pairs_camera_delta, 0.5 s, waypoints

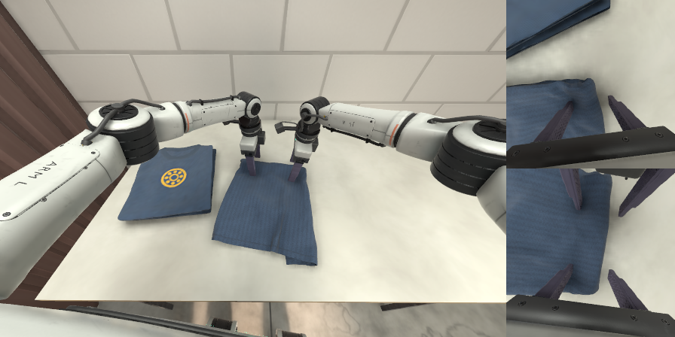R 154 1 656, -4 60 80, 20 -78 59, 85. L 8 -19 679, 9 62 78, 21 -78 59, 85. Base. Head 8 46. Camera 503, 0 -70 -72

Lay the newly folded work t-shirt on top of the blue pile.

R: position x=+0 y=+2 z=+3 | L: position x=+1 y=+3 z=+3 | base forward=+0 left=+0 turn_left=+0.0 | head pan=+0.1 tilt=+0.0
